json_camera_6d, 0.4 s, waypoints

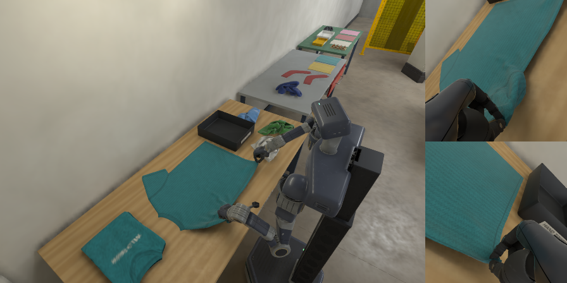R 312 136 1598, 7 77 63, -82 -31 48, 0, tips 13 44 122, 17 55 125, 7 45 63, -10 43 56, -22 42 51. L 84 399 1200, 3 79 61, 46 53 -71, 0, tips 16 -41 122, 16 -55 124, 7 -45 63, -10 -43 56, -22 -42 51. Base. Camera 1987, 0 -77 -64
{"right": {"position": [0.312, 0.136, 1.598], "rotation": [-0.564, 0.551, -0.615, -0.822, -0.309, 0.478], "gripper": 0.000, "thumb": [0.013, 0.044, 0.122], "index": [0.017, 0.055, 0.125], "middle": [0.007, 0.045, 0.063], "ring": [-0.010, 0.043, 0.056], "little": [-0.022, 0.042, 0.051]}, "left": {"position": [0.084, 0.399, 1.200], "rotation": [0.889, -0.298, 0.348, 0.457, 0.535, -0.711], "gripper": 0.000, "thumb": [0.016, -0.041, 0.122], "index": [0.016, -0.055, 0.124], "middle": [0.007, -0.045, 0.063], "ring": [-0.010, -0.043, 0.056], "little": [-0.022, -0.042, 0.051]}, "base": [0.000, 0.000, 0.000]}

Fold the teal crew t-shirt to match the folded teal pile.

{"right": {"position": [0.305, 0.122, 1.593], "rotation": [-0.561, 0.575, -0.596, -0.816, -0.259, 0.517], "gripper": 0.000, "thumb": [0.020, 0.076, 0.103], "index": [0.024, 0.021, 0.104], "middle": [0.007, 0.045, 0.063], "ring": [-0.010, 0.043, 0.056], "little": [-0.021, 0.042, 0.051]}, "left": {"position": [0.066, 0.367, 1.188], "rotation": [0.865, -0.322, 0.386, 0.501, 0.489, -0.714], "gripper": 0.000, "thumb": [0.020, -0.072, 0.105], "index": [0.024, -0.022, 0.104], "middle": [0.007, -0.045, 0.063], "ring": [-0.010, -0.043, 0.056], "little": [-0.021, -0.041, 0.052]}, "base": [0.000, 0.000, 0.000]}
